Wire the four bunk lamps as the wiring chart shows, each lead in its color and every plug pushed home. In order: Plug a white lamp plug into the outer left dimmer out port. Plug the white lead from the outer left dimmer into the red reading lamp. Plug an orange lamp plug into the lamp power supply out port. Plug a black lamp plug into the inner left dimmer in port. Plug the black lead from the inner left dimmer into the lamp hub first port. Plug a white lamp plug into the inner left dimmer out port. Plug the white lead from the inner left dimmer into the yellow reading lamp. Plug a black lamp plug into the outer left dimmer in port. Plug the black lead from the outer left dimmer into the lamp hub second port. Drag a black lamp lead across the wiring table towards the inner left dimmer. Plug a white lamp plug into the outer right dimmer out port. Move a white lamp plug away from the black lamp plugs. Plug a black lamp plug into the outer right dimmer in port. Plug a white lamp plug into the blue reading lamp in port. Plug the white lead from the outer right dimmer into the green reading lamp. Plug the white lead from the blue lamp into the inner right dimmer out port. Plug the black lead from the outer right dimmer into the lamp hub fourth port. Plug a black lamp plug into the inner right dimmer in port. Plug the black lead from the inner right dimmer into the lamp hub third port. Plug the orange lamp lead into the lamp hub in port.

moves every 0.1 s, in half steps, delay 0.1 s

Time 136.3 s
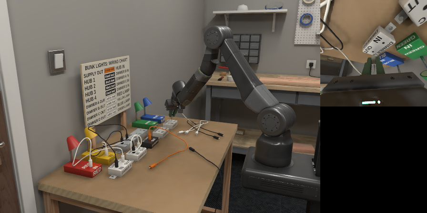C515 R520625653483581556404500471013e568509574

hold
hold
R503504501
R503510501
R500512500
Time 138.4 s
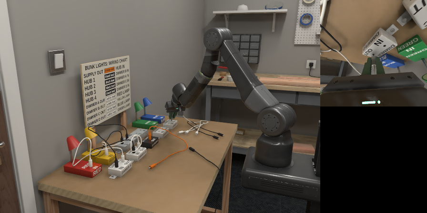C515 R520628653483581557404500470013e568510576

R502490496
R501490497
hold
R502496499
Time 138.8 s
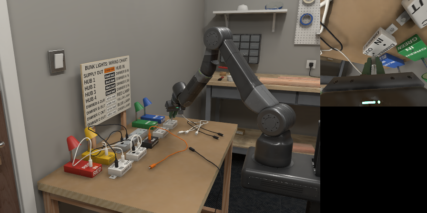C515 R520626653483581556404500471013e568510575

hold
hold
hold
R500500496
R500502496
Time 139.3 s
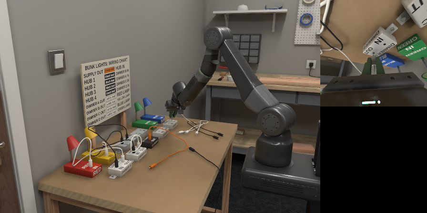C515 R520626653483581556404500471013e568509575

R500506496
R501510497
R502512499
R502512499
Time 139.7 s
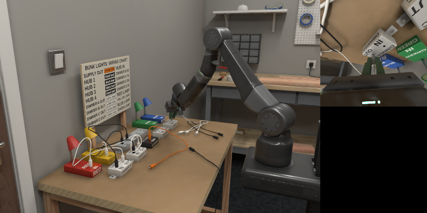C515 R520628652483581556404500471013e567510576

R500514500
R500518500
R500520500
R502518499
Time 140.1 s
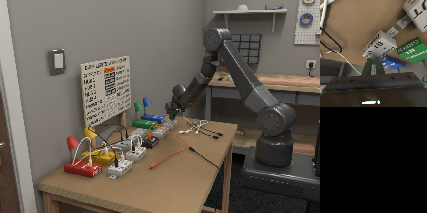C515 R520630652483581557404500471013e567511577

R502510499
R502502499
R502500499
R502498499
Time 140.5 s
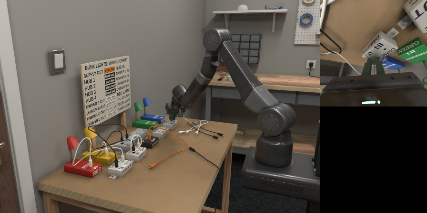C515 R520630652483581556404500471012e567511577

R502496499
hold
hold
R502496499502500499515
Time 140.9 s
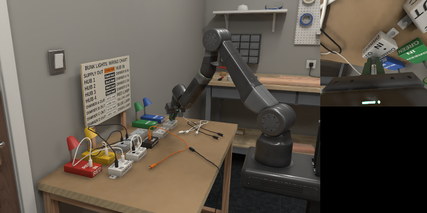C515 R520630653483581556404500471012e567511577

hold
hold
hold
hold
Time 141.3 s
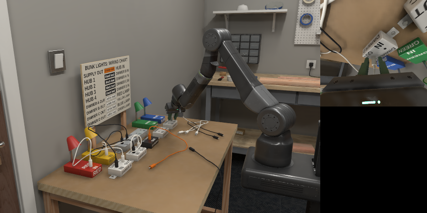C515 R520629653483581556404501471027e567511577

hold
R505476481
R510452466498502501500
R515440459495504499500
R520442458489506497500
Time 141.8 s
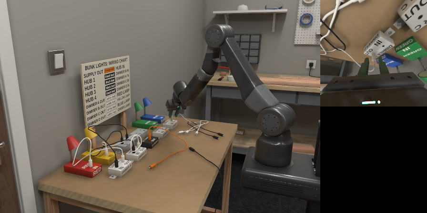C515 R522621647484582555404500472027e570505569

R521446460484508496500
R526460466473512493500
R530474468464514491500
R534482471458518492500
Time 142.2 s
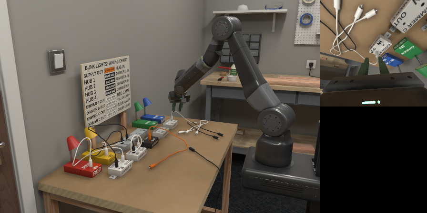C515 R528612640492591540402500480027e575498562

R542490473451520492500
R546496476448520494500
R547502477446522495500
R548510479445522497500
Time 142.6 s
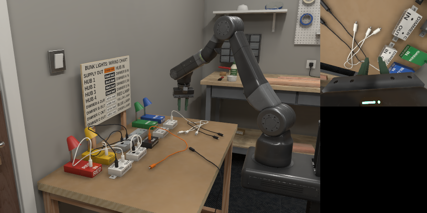C515 R536611635499600510400500493027e577499565

R547514482446522499500
R547518482445522502500
R547524482446522503500
R544528484447522505500
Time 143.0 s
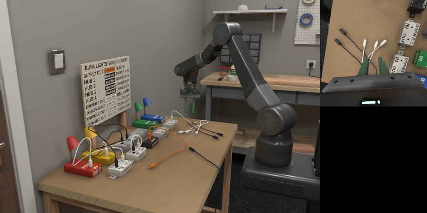C515 R547616631496594465401500512027e579507581

R541532483447522508500
R537534483450522510500
R529536483456520512500
R520536479464514510500
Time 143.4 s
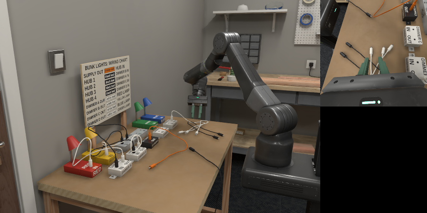C515 R554623628481574436404500528027e583518596

R511534480476508507500
R504524486489504504500
R502510492
hold
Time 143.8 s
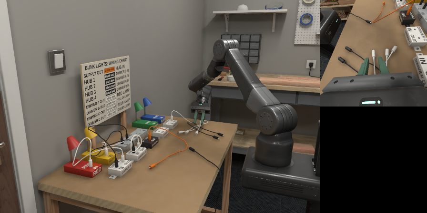C515 R555629625476566428405500531027e584524602

hold
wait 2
R495508484
R491518468
R488524460
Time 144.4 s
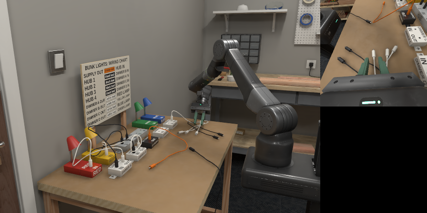C515 R555629624476566428405500531027e584524601

R489524465
R491528473
R496528481
R499518491
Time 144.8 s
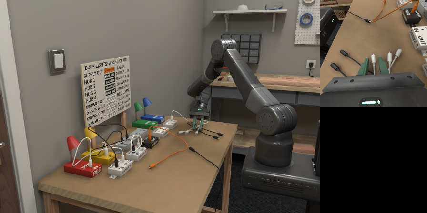C515 R553635617477566428405500531027e581524600

hold
hold
R501498497500502500473
hold
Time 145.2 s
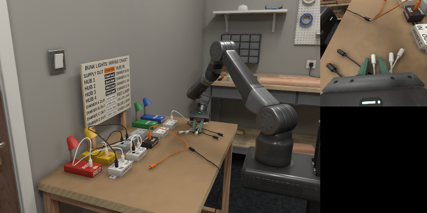C515 R552638616476566428405500531027e580526601

hold
hold
hold
hold
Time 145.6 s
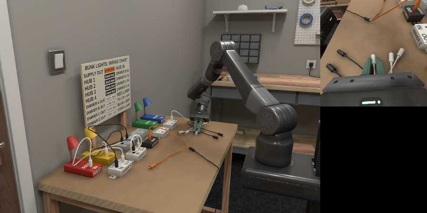C515 R552638616476566428405500532013e580525601

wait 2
R503480501500490500500
R507464505500480500500
R512460509502468499500
R517464513500456500500
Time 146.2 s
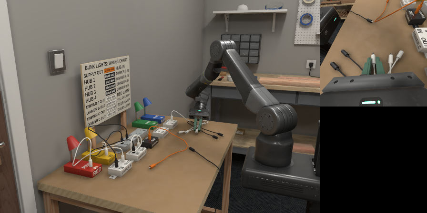C515 R553633617483566427402500522013e579524599

R520468518500448500500
R524474521500444500500
R527476523500444500500
R529480525500444500500
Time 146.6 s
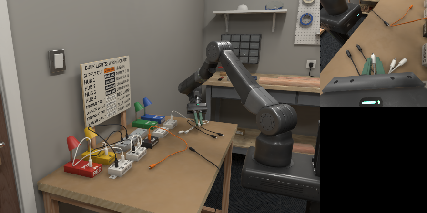C515 R558627621513566426401500483013e573527598

R530484527499444498500
R530488527501442497500
R531490529502442499500
R531492529500444500500
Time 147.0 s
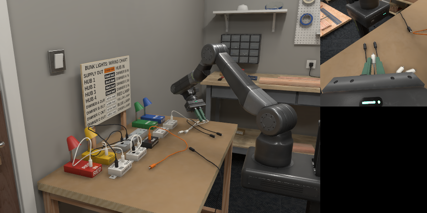C515 R564624628543566438418500443013e567529596

R530494531500444500500
R530496531502442499500
R530498531502442499500
R530500531500444500500
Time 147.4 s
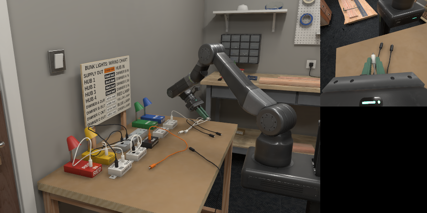C515 R571623635565565461449500414013e564527592

R531502533500444500500
R530504531501442502500
R529508530503442501500
R529510530503444501500
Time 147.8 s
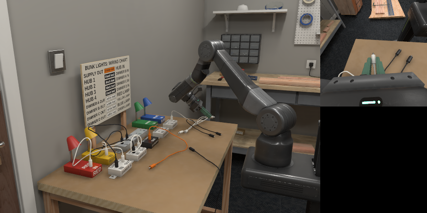C515 R577623643575565492490500401013e565522588

R527514531500444500500
R526518529500442500500
R525522527501442502500
R524524525501446502500
